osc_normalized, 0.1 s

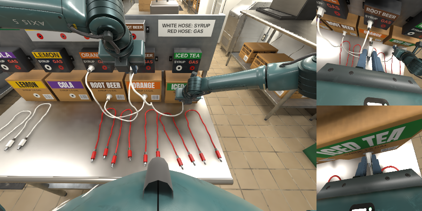R 609 -130 53, 56 4 -83, -1 -100 -6, 16. L 496 91 294, 57 0 -82, 0 -100 -1, 16. Base. Head 0 46. Camera 107 0 519, 70 0 -71, 0 -100 0

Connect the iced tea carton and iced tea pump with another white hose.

[0.000, 0.001, 0.000, -0.013, 0.001, -0.002, 1.00, 0.000, 0.000, 0.000, 0.000, 0.000, 0.000, 1.00, 0.000, 0.000, 0.000, 0.000, 0.000]
